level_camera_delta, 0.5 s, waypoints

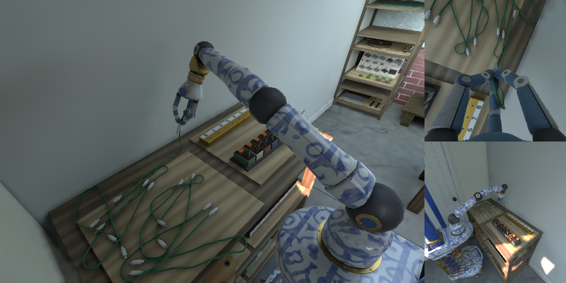R -130 470 716, -38 87 -31, -68 -3 74, 2, tips 0 -10 147, 6 4 148, -9 3 147. Base. Camera 1537, -2 63 78, 100 3 0

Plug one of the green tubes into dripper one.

R500500499500500500498t500513493i483489489m516493490 B501436500
